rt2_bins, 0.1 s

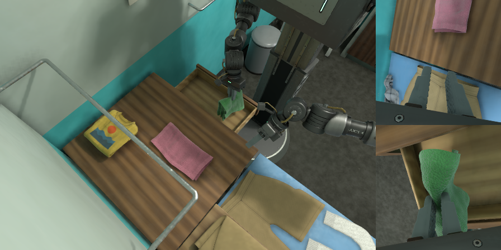R 257 -84 850, 13 22 -97, 3 -98 -21, 10. L 450 150 979, 63 -23 -74, -77 -2 -64, 22. Base. Camera 881 259 1882, -32 -33 -89, -70 71 -2

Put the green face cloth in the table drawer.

0 128 128 121 136 128 128 242 128 128 128 128 128 128 204 128 128 128
